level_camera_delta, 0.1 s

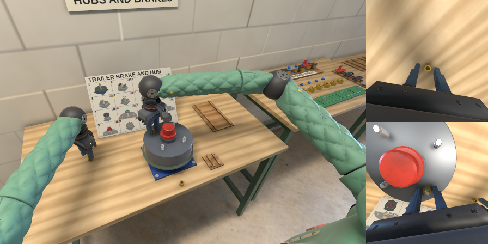R -92 606 639, 0 100 0, -61 0 -79, 29. L -371 711 572, 0 100 0, -86 0 52, 35. Base. Camera 757, 4 66 75, 100 -6 0

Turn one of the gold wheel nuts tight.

R500501499500497500473 L500500500 B500500500
